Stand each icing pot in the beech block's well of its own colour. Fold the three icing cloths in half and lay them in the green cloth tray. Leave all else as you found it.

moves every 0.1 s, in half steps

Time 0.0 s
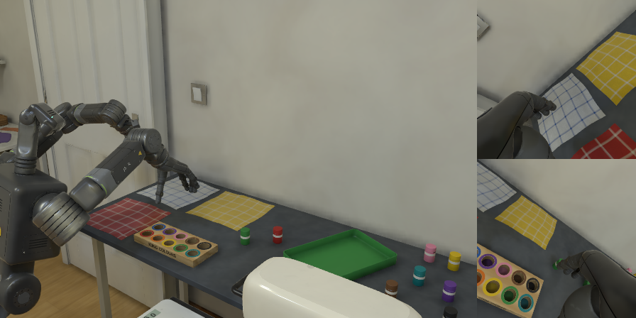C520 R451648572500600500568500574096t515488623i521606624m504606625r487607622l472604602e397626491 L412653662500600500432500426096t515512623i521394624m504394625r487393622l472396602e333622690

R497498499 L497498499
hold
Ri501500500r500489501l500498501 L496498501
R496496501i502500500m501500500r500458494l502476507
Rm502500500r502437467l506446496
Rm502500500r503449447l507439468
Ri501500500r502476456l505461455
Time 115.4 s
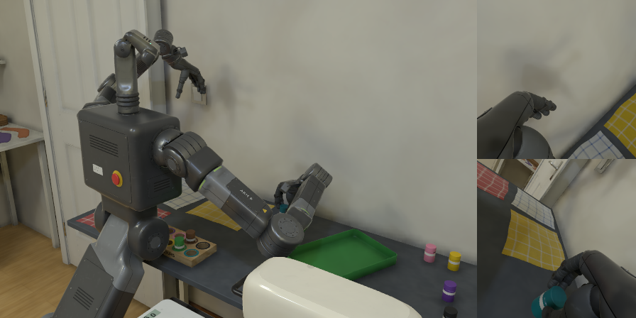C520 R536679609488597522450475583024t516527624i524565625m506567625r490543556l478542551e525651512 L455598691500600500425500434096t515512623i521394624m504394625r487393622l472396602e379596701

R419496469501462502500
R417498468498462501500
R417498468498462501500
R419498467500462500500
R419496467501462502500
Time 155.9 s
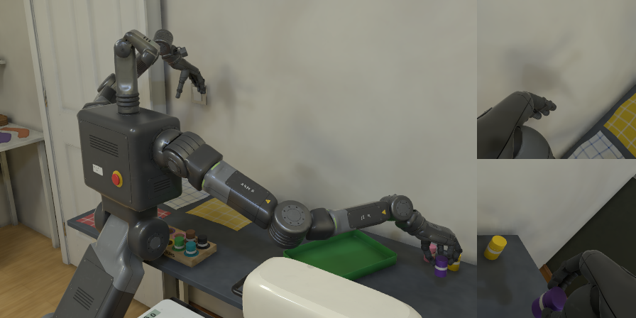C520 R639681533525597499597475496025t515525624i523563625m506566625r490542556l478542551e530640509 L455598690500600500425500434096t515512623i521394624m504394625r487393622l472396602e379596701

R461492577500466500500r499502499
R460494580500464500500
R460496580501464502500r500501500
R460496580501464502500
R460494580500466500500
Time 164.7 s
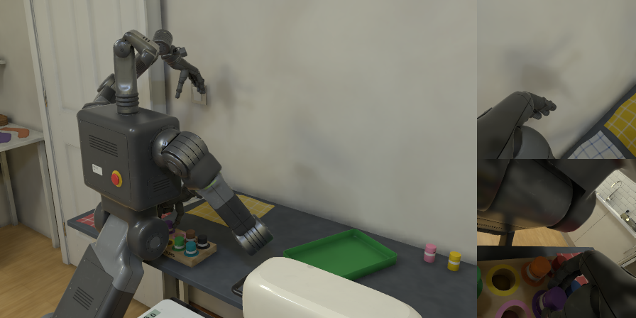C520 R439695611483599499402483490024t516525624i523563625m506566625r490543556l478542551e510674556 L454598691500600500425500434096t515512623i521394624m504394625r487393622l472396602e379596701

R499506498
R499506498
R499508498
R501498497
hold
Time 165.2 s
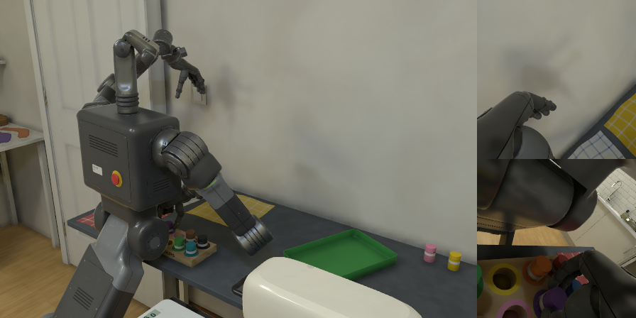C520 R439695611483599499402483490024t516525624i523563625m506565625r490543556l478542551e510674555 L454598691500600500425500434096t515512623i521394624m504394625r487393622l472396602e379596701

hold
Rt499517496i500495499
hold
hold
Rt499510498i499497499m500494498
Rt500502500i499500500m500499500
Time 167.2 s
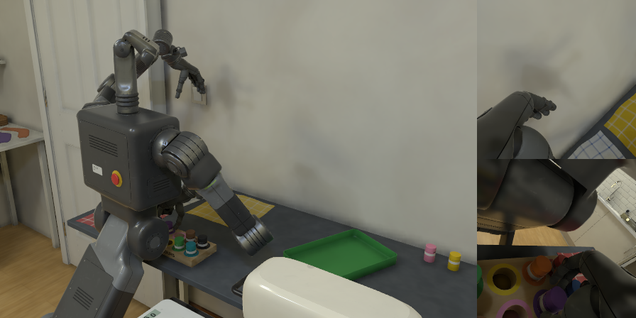C520 R439696611483598499402483490038t515520624i524573625m506573625r490540566l479540559e510674555 L454598691500600500425500434096t515512623i521394624m504394625r487393622l472396602e379596701

R499484498
R502470499i500501500l500499501
R507458502500502500500
R519454510499508503500t500497500i500504500m500504500
R538458523498516507500
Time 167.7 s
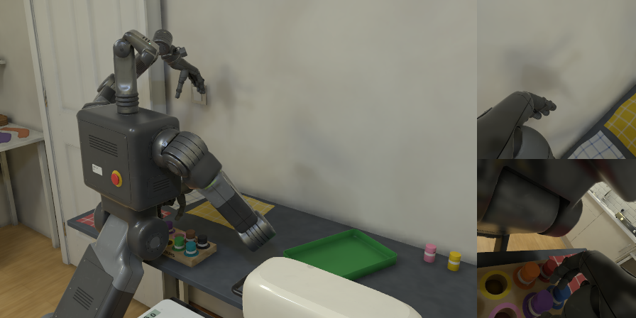C520 R440687612482598499402482493039t515520624i524574625m506574625r490541566l478539560e512672558 L454598691500600500425500434096t515512623i521394624m504394625r487393622l472396602e379596701

R559466530499524509500t500496500i500503500m500504500
R576476530499530509500t500496500i500503500m500503500
R588484522500532506500t500496500i500503500m500503500
R596490507501534504500
R602494494501534502500t500498500i500502500m500502500
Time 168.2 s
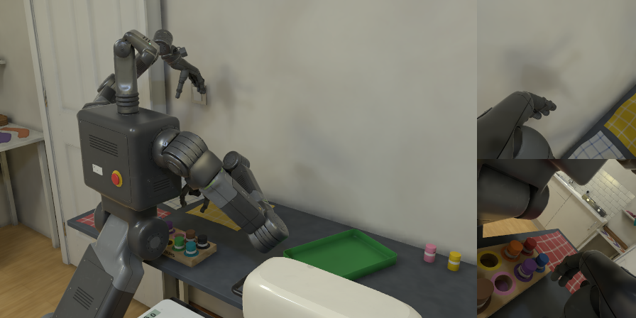C520 R463681618476597505406475522051t515514624i524580625m506580625r490541566l478539560e520667547 L454598691500600500425500434096t515512623i521394624m504394625r487393622l472396602e379596701

R602498488500534500500
R600498488500534500500t500499500m500501500
R602496490500534500500t500499500i500501500
R602496490499534498500t500498500i500501500m500501500
R602496490499534498500i500501500
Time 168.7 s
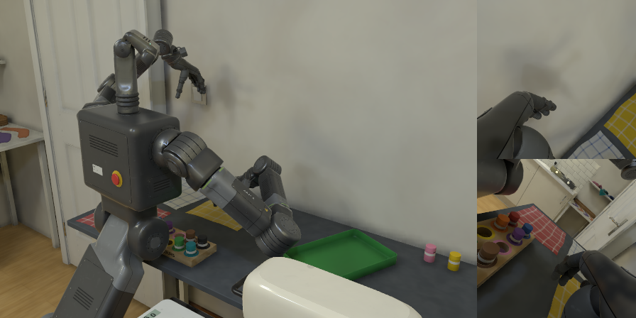C520 R491681616479597513417475551054t515512624i524581625m506581625r490541566l478539560e525659528 L454598691500600500425500434096t515512623i521394624m504394625r487393622l472396602e379596701

R600498490500534500500i500502500m500501500
R600498490500534500500m500501500
R600496490499532498500t500499500m500502500
R600496490499532498500m500501500
R601496492500534500500t500499500i500501500m500501500
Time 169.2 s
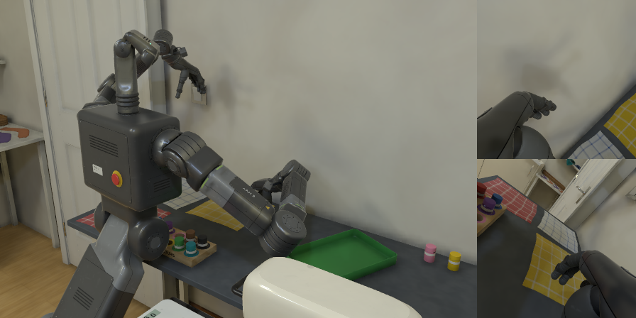C520 R519680614484597518437475574057t515511624i524583625m506583625r490541566l478539560e527651516 L455598691500600500425500434096t515512623i521394624m504394625r487393622l472396602e379596701

R599496493500534500500t500499500
R600496490499534498500t500498500i500501500m500501500
R598496489499534498500
R593496488499536498500t500499500m500501500
R585496487500536500500
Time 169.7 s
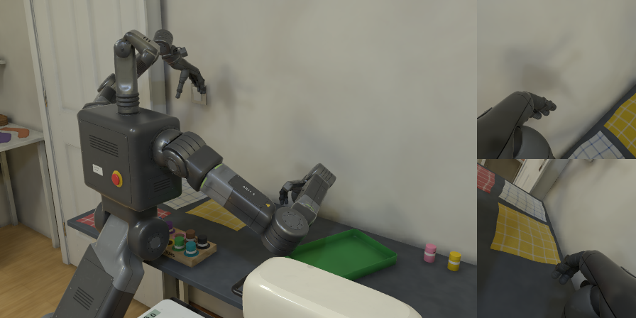C520 R543680612489597522461476589059t515509624i524584625m506584625r490541566l478539560e528647512 L455598691500600500425500434096t515512623i521394624m504394625r487393622l472396602e379596701

R577498484502534499500
R572498481501534497500
R572498481499536498500
R572498481499536498500
R560498485499530498500
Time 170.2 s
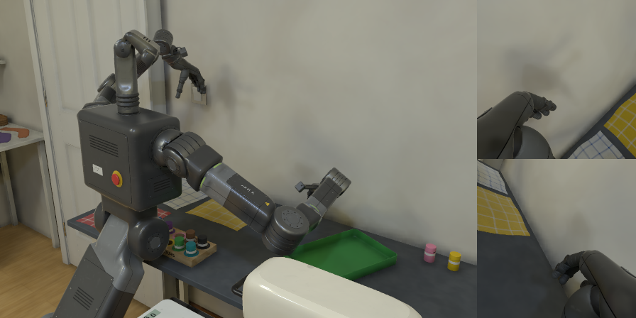C520 R566679607498597525495475597059t515509624i524584625m506584625r490541566l478539560e528644508 L455598690500600500425500434096t515512623i521394624m504394625r487393622l472396602e379596701

R529498492500516500500
R506498498500506500500
R498498501
hold
R510498499499504498500
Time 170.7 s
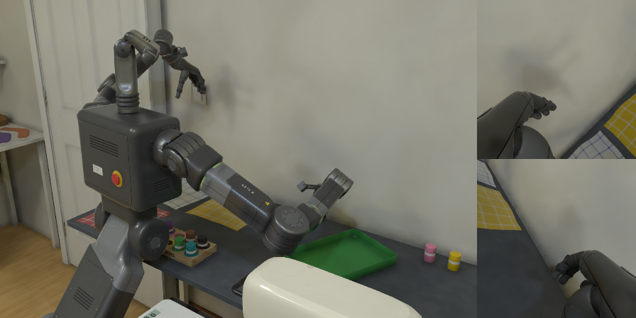C520 R568679606499597525499475597059t515509624i524584625m506584625r490541566l478539560e528644508 L455598691500600500425500434096t515512623i521394624m504394625r487393622l472396602e379596701

R537498491500518500500
R560498485500532500500
R572498481500536500500
R572498481499536498500
R572496481499536498500
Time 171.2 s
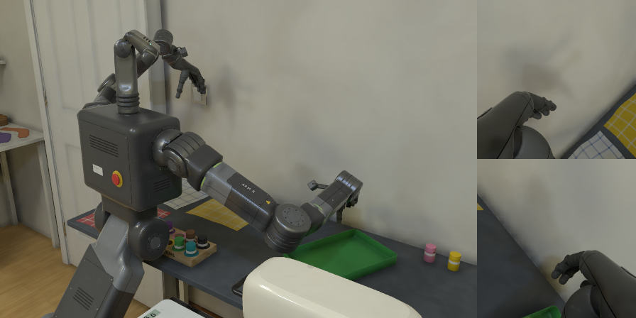C520 R586680602507597524527475593059t515509624i524584625m506584625r490541566l478539560e529643508 L455598690500600500425500434096t515512623i521394624m504394625r487393622l472396602e379596701

R570496482500536500500
R571498484500536500500
R571498484499536498500
R570496482499536498500
R563496474499536498500
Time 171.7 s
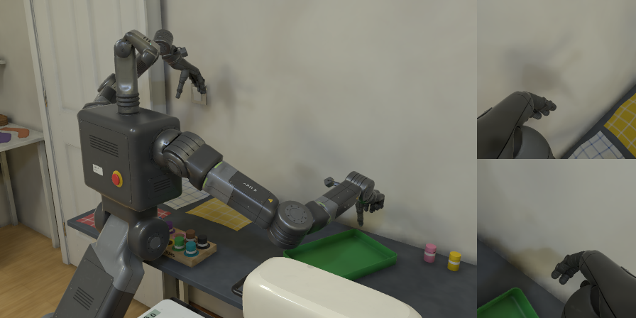C520 R606680597513597520556476579059t515509624i524584625m506584625r490541566l478539560e531643513 L455598691500600500425500434096t515512623i521394624m504394625r487393622l472396602e379596701

R549496458499536498500
R537496443499536498500
R527496433499534498500
R524496428500534500500
R523496426500536500500
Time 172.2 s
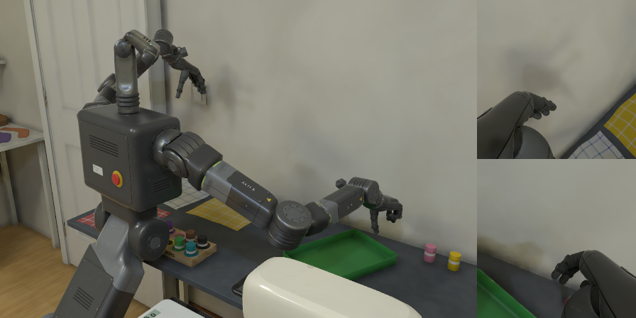C520 R616679580519597515579476557059t515509624i524584625m506584625r490541566l478539560e530640508 L455598690500600500425500434096t515512623i521394624m504394625r487393622l472396602e379596701

R523498426499536498500
R522498429499536498500
R522496429500536500500
R524496428500536500500
R525496426498536501500
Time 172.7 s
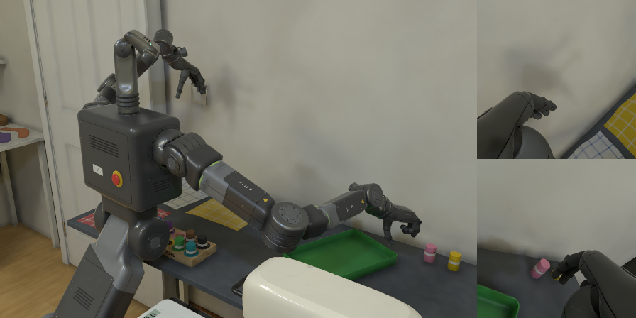C520 R623679560524597508593475527059t515509624i524584625m506584625r490541566l478539560e527638501 L455598690500600500425500434096t515512623i521394624m504394625r487393622l472396602e379596701

R524496428498536501500
R522496431500536500500
R524498428500536500500
R524498430498534501500
R525502438497530499500
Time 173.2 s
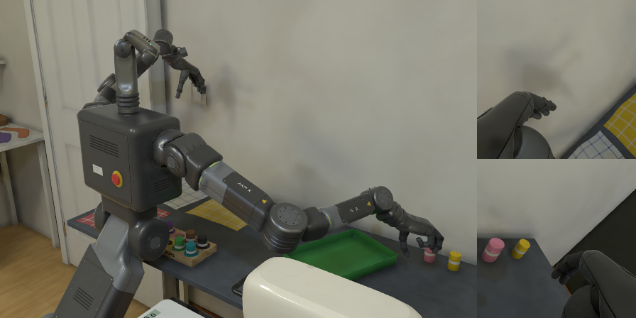C520 R630679540524597499597476496059t515509624i524584625m506584625r490541566l478539560e526638501 L455598690500600500425500434096t515512623i521394624m504394625r487393622l472396602e379596701

R526508453499524498500
R525518470500516500500
R524520485
R518516496
R510508499
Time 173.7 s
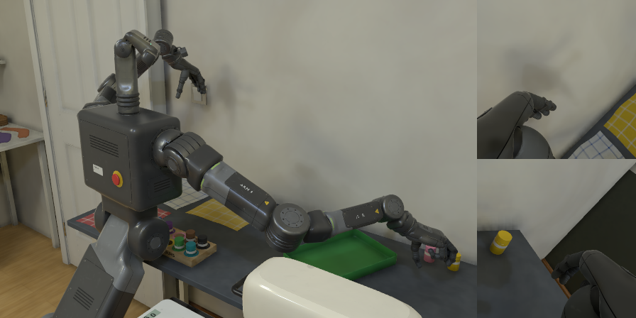C520 R636684534524597497596476487059t515509624i524584625m506584625r490541566l478539560e528641506 L455598690500600500425500434096t515512623i521394624m504394625r487393622l472396602e379596701

R503502501
R498500501
hold
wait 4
R496494501
hold
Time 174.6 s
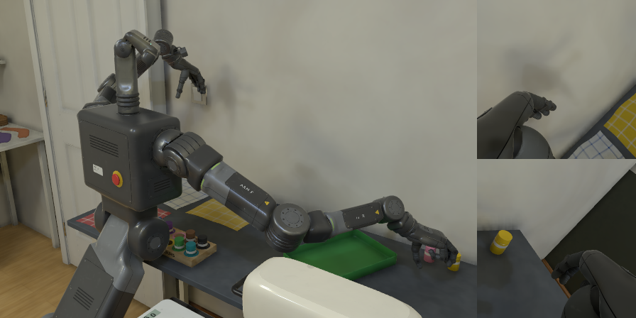C520 R637684534524597497596476487059t515509624i524584625m506584625r490541566l478539560e529642507 L455598690500600500425500434096t515512623i521394624m504394625r487393622l472396602e379596701

hold
R498498501
hold
B504498509
B511495525
B518491542
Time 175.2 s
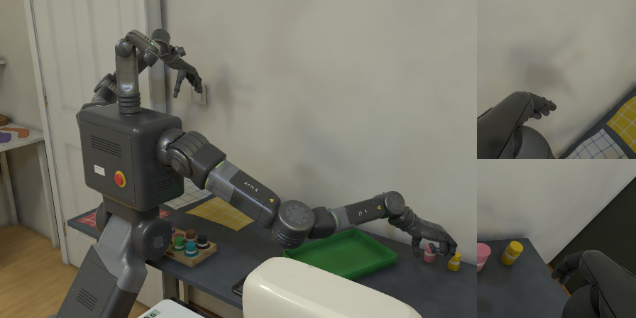C520 R641684545525597499597475492059t515509624i524584625m506584625r490541566l478539560e533642512 L451597692500600500428500430096t515512623i521394624m504394625r487393622l472396602e377596701

R504502505498502501500 B521490550
B520490548
B514493534
B506497515
hold
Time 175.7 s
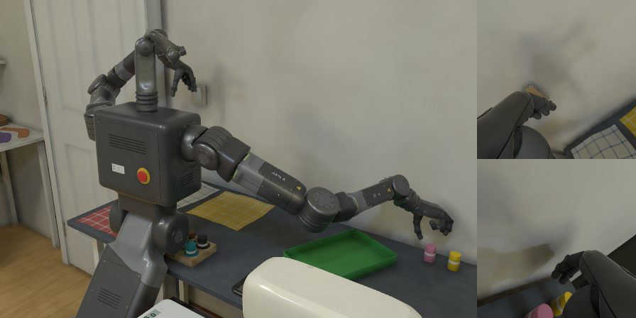C520 R652685577524597500597476503059t515509624i524584625m506584625r490541566l478539560e550642532 L447598700500600499438499422096t515512623i521394624m504394625r487393622l472396602e369596697

hold
hold
hold
R504504505
hold
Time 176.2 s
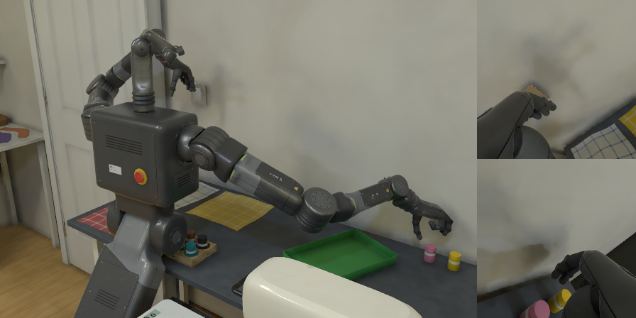C520 R652685576524597501597476503059t515509624i524584625m506584625r490541566l478539560e550642531 L446598699500600500437500422096t515512623i521394624m504394625r487393622l472396602e369596697

hold
hold
hold
hold
R498502501t500501500
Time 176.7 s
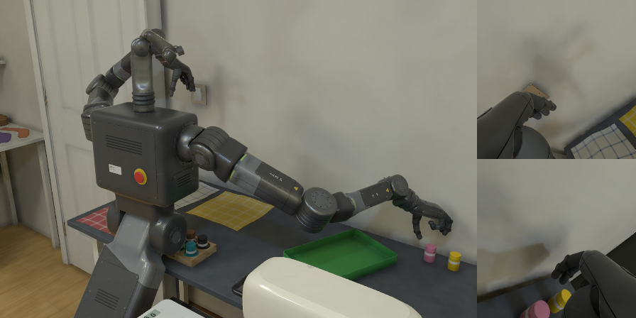C520 R651684576524597501597476503059t515509624i524584625m506584625r490541566l478539560e550642531 L446598699500600500437500422096t515512623i521394624m504394625r487393622l472396602e369596697

R497508499i500499500
R497518497t500505500i499497500m500497500
R496524495t500502500i500497500m500498500
R497530497t500503500i500498500
R497534497t500508499i500496500m500496499r500500498l501501498
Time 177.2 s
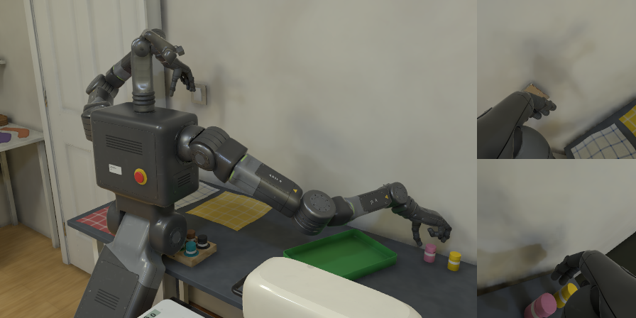C520 R651691575524597501597476503054t515513624i524581625m506582625r490541566l478539560e549644532 L446598699500600500437500422096t515512623i521394624m504394625r487393622l472396602e369596697

R497530499t500501500i500499500m500499500r500499500l501500500
R498524501t500505500i500496500m500496500r500500499l500500499
R498514501t500499500i500499500m500498500r500500501l500500501
R498508501t500499500
Rt500498500
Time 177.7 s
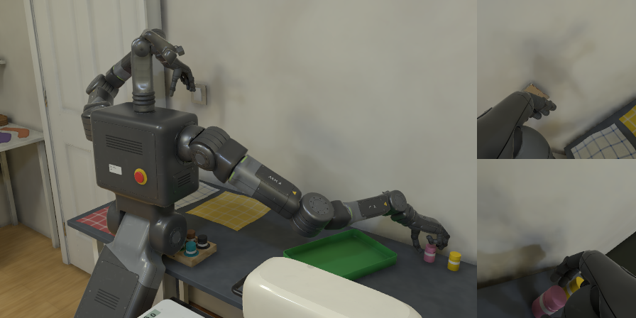C520 R651697575524597501597476503047t515516624i524578625m506578625r490540566l479539559e548647534 L446598699500600500437500422096t515512623i521394624m504394625r487393622l472396602e369596697

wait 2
Rt500505500i500495500m500496500
hold
R497498499i500495500m500496500
Rt500504500i500495500m500496500
Rt500504500i500495500m500496500
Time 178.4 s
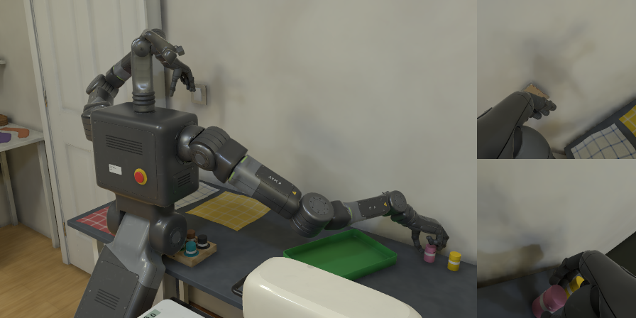C520 R651697575524597501597476503035t515521624i524571625m506572625r490540566l479539559e548647534 L446598699500600500437500422096t515512623i521394624m504394625r487393622l472396602e369596697

R498496501t500504500i500495500m500496500
Rt500504500i500495500m500496500
Rt500504500i500495500m500496500
Rt500499500i500495500m500496500
Rt500503499i500499499m500499499
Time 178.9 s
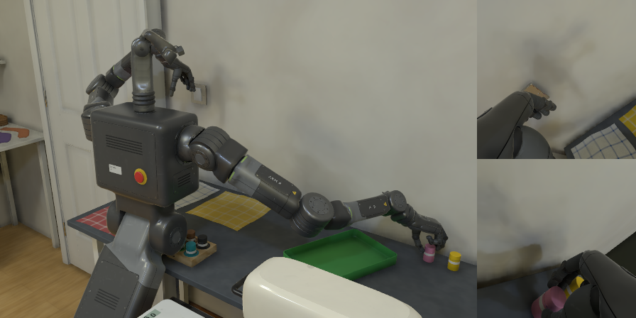C520 R651697575524597501597476503028t515523625i524565626m506568625r490540566l479539559e548647534 L446598699500600500437500422096t515512623i521394624m504394625r487393622l472396602e369596697

Rt501511498i499497499m500497499r500500498l500500498
Rt502518496i499495498m500495498r500500497
Rt501518496i499493498m500493498l501500497
Ri499491498m500491498r500500497
Rr500500497l501501498
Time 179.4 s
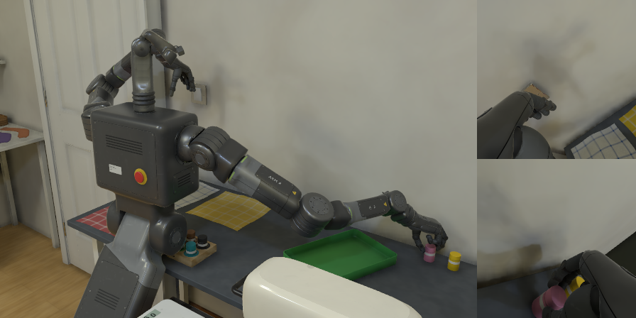C520 R651697575524597501597476503025t515526624i524565625m506568625r490540562l479539556e548647534 L446598699500600500437500422096t515512623i521394624m504394625r487393622l472396602e369596697

Rm500491497l501500498
Rr500500497l500500498
R498492501
R496480499t501517495r500501497l500500498
R494464500
R491448499
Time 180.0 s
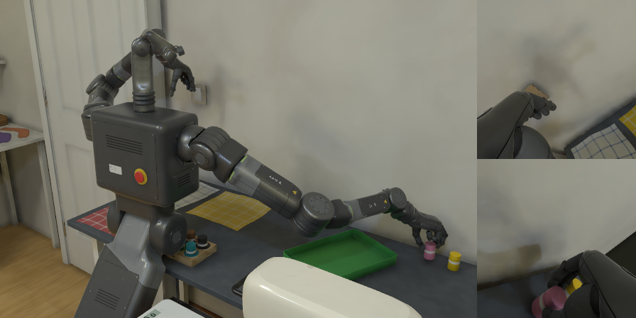C520 R651693575524597501597476503025t515526624i524564625m506567625r490541558l479540553e548645532 L446598699500600500437500422096t515512623i521394624m504394625r487393622l472396602e369596697

R485440501500496500500r500501498l500501499
R476440504500490500500
R465456510500482500500
R455478516500472500500r499501499l500501499
R448492520500466500500e487462445
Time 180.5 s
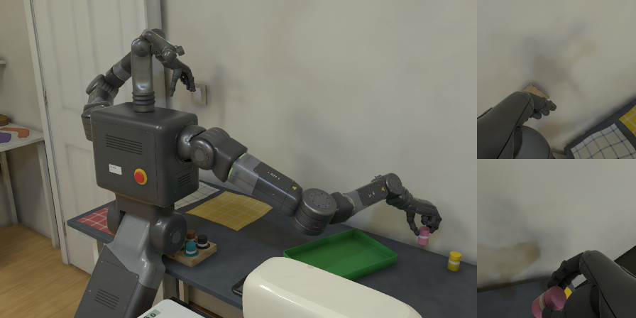C520 R644682577525597504596475515025t515526624i524564625m506567625r490542556l478541552e547638521 L446598699500600500437500422096t515512623i521394624m504394625r487393622l472396602e369596697

R446496521501464502500e487462451
R444496522501464502500e487466458
R444496522500464500500
R444496522500464500500
R447496523501464502500
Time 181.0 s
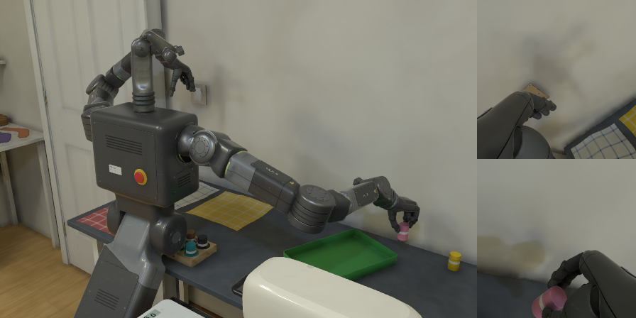C520 R629681583522597511585475546025t515526624i524564625m506567625r490542556l478541551e543630510 L446598699500600500437500422096t515512623i521394624m504394625r487393622l472396602e369596697

R447496523501464502500
R446496521500464500500
R446498521500464500500
R446496521500464500500
R448496522500464500500e492494488
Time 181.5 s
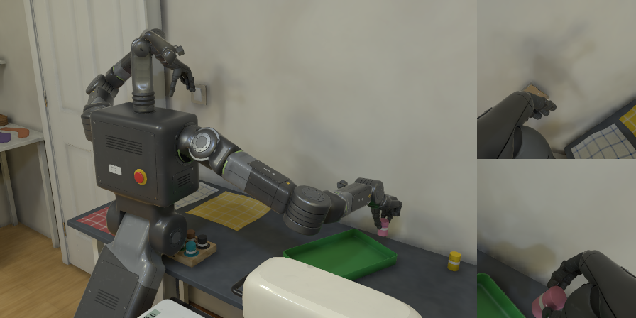C520 R615681589517597518565476572025t515526624i524564625m506567625r490542556l478541551e540629505 L446597699500600500437500422096t515512623i521394624m504394625r487393622l472396602e369596697

R448498522501464502500e493498492
R447496523501464502500e494504496
R446496521500464500500e492512496
R447496523500464500500e493514498
R447496523502464499500e496514501
